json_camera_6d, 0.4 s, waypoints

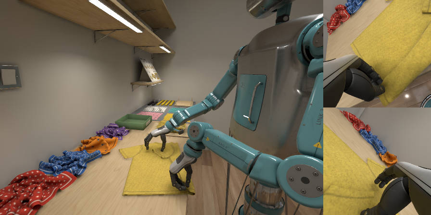R -39 225 885, -20 96 21, -98 -19 -8, 66, tips 15 5 124, 21 85 126, 4 85 125. L 90 290 602, 30 93 22, 95 -29 -5, 0, tips 15 -42 123, 21 -55 125, 4 -55 124. Base. Camera 1220, 1 -98 -22
{"right": {"position": [-0.039, 0.225, 0.885], "rotation": [0.038, 0.221, -0.975, -0.979, -0.189, -0.081], "gripper": 0.066, "thumb": [0.015, 0.005, 0.124], "index": [0.021, 0.085, 0.126], "middle": [0.004, 0.085, 0.125]}, "left": {"position": [0.090, 0.290, 0.602], "rotation": [-0.017, -0.223, 0.975, 0.954, -0.295, -0.051], "gripper": 0.000, "thumb": [0.015, -0.042, 0.123], "index": [0.021, -0.055, 0.125], "middle": [0.004, -0.055, 0.124]}, "base": [0.000, 0.000, 0.000]}

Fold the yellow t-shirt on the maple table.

{"right": {"position": [-0.037, 0.228, 0.886], "rotation": [0.039, 0.218, -0.975, -0.979, -0.186, -0.081], "gripper": 0.065, "thumb": [0.015, 0.006, 0.124], "index": [0.021, 0.085, 0.125], "middle": [0.004, 0.086, 0.125]}, "left": {"position": [0.090, 0.288, 0.602], "rotation": [-0.016, -0.222, 0.975, 0.957, -0.285, -0.049], "gripper": 0.025, "thumb": [0.015, -0.026, 0.124], "index": [0.021, -0.068, 0.125], "middle": [0.004, -0.068, 0.125]}, "base": [0.000, 0.000, 0.000]}
